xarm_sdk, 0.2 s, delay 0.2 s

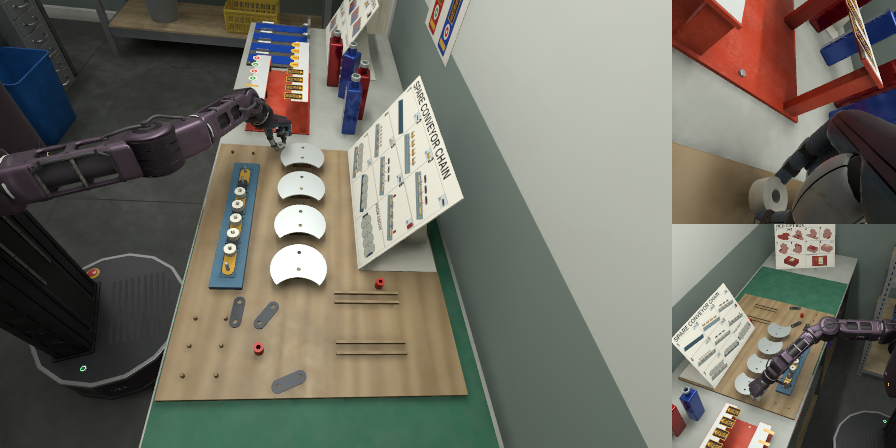R 661 80 864, 18 -19 -96, 72 69 0, 13, tips 13 21 104, 12 55 106, 6 38 54, -8 35 49, -18 34 44. Base. Camera 500 -714 1527, 27 56 -78, 95 -31 11
arm.set_servo_cartesian([660.7, 80.4, 864.4, 179.8, 15.2, 133.7])
arm.set_gripper_position(138)
arm.move_thumb(12.6, 20.6, 104.4)
arm.move_index(12.4, 55.0, 105.8)
arm.move_middle(5.7, 37.6, 54.0)
arm.move_ring(-8.5, 34.6, 48.8)
arm.move_little(-18.0, 34.2, 43.9)
base.move(0.0, 0.0, 0.0)

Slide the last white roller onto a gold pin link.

arm.set_servo_cartesian([650.7, 71.4, 910.2, 179.9, 15.2, 133.7])
arm.set_gripper_position(0)
arm.move_thumb(13.3, 29.4, 102.7)
arm.move_index(13.4, 46.4, 103.7)
arm.move_middle(5.7, 37.2, 54.3)
arm.move_ring(-8.8, 34.0, 49.5)
arm.move_little(-17.7, 34.3, 43.7)
base.move(0.1, -0.1, 0.0)
